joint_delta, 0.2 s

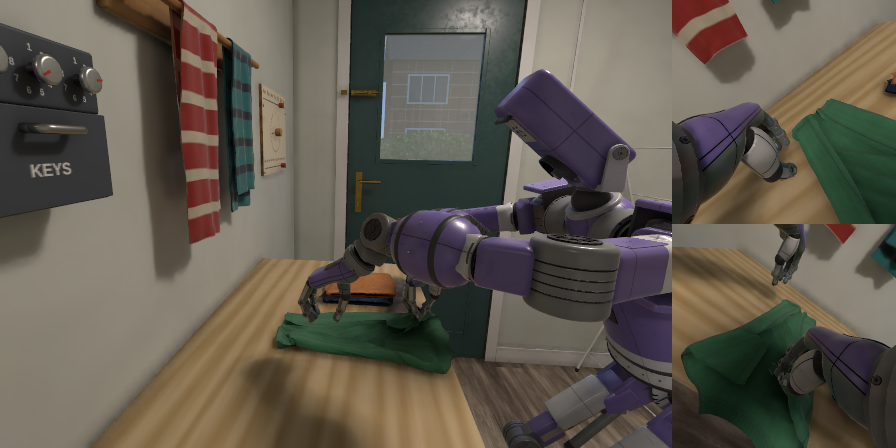R joints 108 30 -81 130 43 -99 92, 449 -10 61, 0 6 -100, 100 2 0, 0, tips 16 49 120, 23 54 124, 3 55 124, -13 52 121. L joints 127 36 -94 86 68 -55 47, 669 102 107, 6 -9 -99, -98 21 -7, 29, tips 15 -25 125, 21 -69 125, 4 -69 125, -13 -69 122. Torso joints 337. Base. Camera 615 787 449, 5 -98 -21, -100 -6 2

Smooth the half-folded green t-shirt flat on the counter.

R502521516512517511490500t503516492i498488494m501494497r500500500 L504511500528496487509505t500503500i500497500m500497500r500497500
